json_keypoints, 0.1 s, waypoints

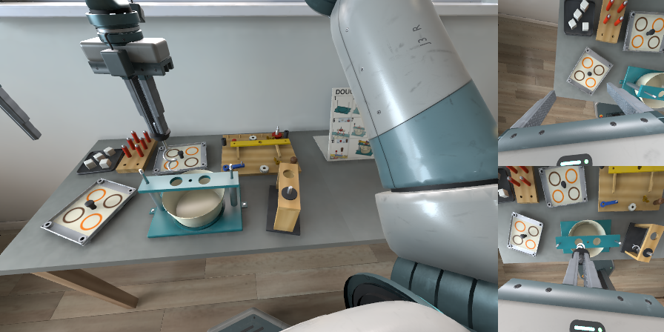R 547 29 340, -1 0 -100, -46 -89 1, 11. L 679 389 311, 0 0 -100, 0 -100 0, 128. Base. Head -22 44. Camera 132 -28 568, 66 -27 -70, -37 -93 0
{"right": {"points": [547.4, 29.1, 460.2, 554.0, 42.5, 340.1, 539.5, 14.8, 340.3]}, "left": {"points": [679.0, 388.9, 431.1, 678.9, 314.7, 311.2, 678.7, 462.7, 311.0]}, "base": [0.0, 0.0, 0.000], "head": [-0.384, 0.767]}

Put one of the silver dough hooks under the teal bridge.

{"right": {"points": [549.6, 39.2, 425.3, 554.5, 48.5, 305.3, 546.0, 30.4, 305.2]}, "left": {"points": [678.8, 388.0, 431.4, 678.8, 314.0, 311.4, 678.6, 462.0, 311.4]}, "base": [-0.1, 0.2, 0.000], "head": [-0.381, 0.767]}
